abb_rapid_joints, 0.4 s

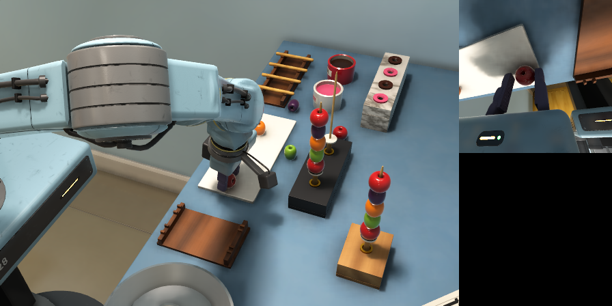R joints 2 67 54 112 -81 57 -100, 417 276 30, -15 1 -99, -9 -100 0, 36. Torso joints 532. Camera 739 -334 740, -33 66 -68, 91 40 -5
MoveAbsJ [1.8,66.7,54.0,111.7,-80.9,56.6,-100.0], vmax, fine, tool0;
g_MoveTo 36.4;
Set_torso [531.9];

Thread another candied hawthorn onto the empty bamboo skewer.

MoveAbsJ [1.7,66.8,53.8,111.8,-81.1,56.3,-99.6], vmax, fine, tool0;
